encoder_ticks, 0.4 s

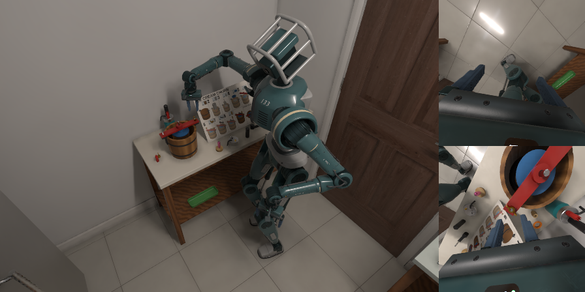R joints 93 74 -92 111 -90 90 145, 406 -361 1039, 1 0 -100, 95 -32 1, 36. L joints -44 19 6 126 20 -80 50, 159 302 753, 3 -2 -100, 69 -72 4, 110. Torso joints 468. Base. Camera 500 973 1939, -13 -73 -68, -97 22 -6
3104,2896,996,3311,1028,3070,3702,36,1542,2269,2121,3487,2272,1136,2617,110,468,0,0,2048

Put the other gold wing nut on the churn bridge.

3104,2892,996,3309,1028,3071,3703,36,1545,2270,2122,3484,2275,1134,2616,110,468,28,12,2038
